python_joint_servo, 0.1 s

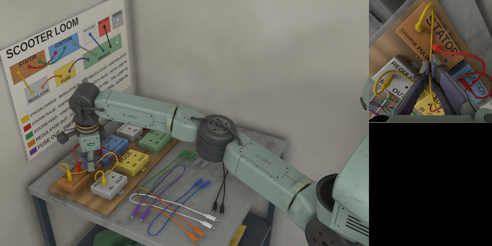R joints 11 101 -89 39 -88 93 -32, 938 106 62, 12 -2 -99, 86 -49 11, 2. Torso joints 579. Base. Camera 67 708 892, 53 -64 -56, -77 -64 -1
arm.servo_j([0.186, 1.762, -1.559, 0.680, -1.532, 1.627, -0.559])
arm.gripper.move(0.002)
torso.move(0.579)
base.move(0.000, 0.000, 0.000)

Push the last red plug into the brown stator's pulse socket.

arm.servo_j([0.195, 1.764, -1.560, 0.708, -1.531, 1.629, -0.498])
arm.gripper.move(0.000)
